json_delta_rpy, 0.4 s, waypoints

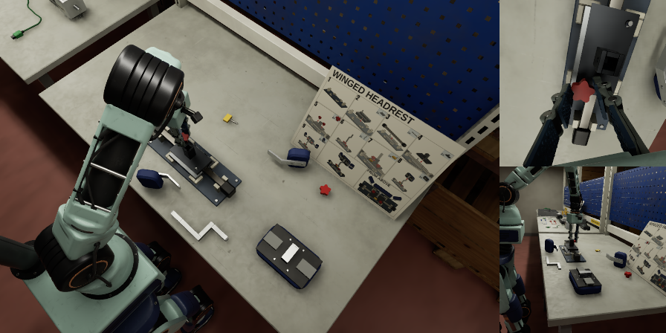R 421 204 934, -1 1 -100, -89 -46 0, 34. Base. Camera 165 -324 1830, 33 30 -90, 68 -73 0

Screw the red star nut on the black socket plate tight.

{"arm": {"position": {"x": 0.9, "y": 1.4, "z": -0.1}, "rotation": {"roll": -0.4, "pitch": 0.2, "yaw": -50.0}, "grip": 0.20}}
